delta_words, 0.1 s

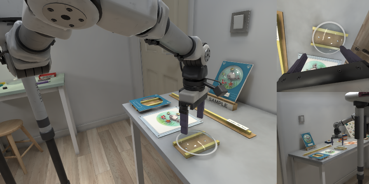R 161 292 470, 0 100 0, -67 0 -74, 110. Base. Camera 357, -3 34 94, 100 8 0

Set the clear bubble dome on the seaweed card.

R down 2 near 17 cw 10 B500500500
